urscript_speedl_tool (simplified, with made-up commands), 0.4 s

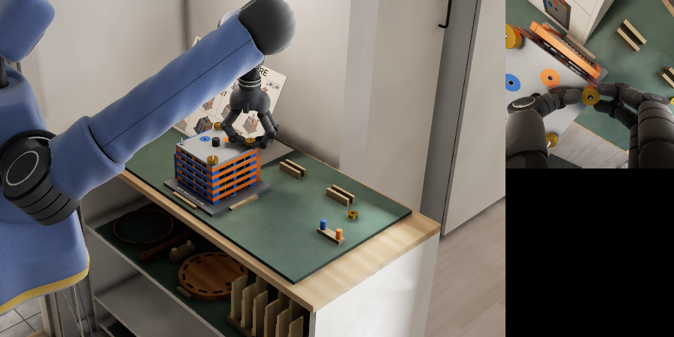R -4 1090 1909, 0 100 0, 97 0 -23, 19, tips 0 -23 158, 15 19 160, -15 17 160. Camera 1247, 0 52 85, 100 0 0

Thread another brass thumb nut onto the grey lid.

speedl(in_tool([0.005, -0.002, 0.000, 0.00, 0.01, 1.85]), a=5)
rq_move(249)
set_thumb([0.000, 0.000, 0.000])
set_index([0.000, 0.000, 0.000])
set_middle([0.000, 0.000, 0.000])
